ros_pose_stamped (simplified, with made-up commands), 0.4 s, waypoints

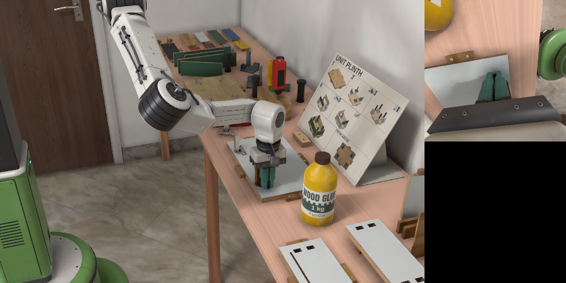R 667 -234 20, 1 0 -100, -100 -1 -1, 8. Camera 204 -1327 864, 23 83 -51, 96 -28 -3
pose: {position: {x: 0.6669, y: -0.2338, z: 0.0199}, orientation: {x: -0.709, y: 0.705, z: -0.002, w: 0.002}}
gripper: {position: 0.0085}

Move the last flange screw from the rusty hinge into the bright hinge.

pose: {position: {x: 0.6671, y: -0.2339, z: 0.0266}, orientation: {x: -0.709, y: 0.705, z: -0.002, w: 0.002}}
gripper: {position: 0.0000}
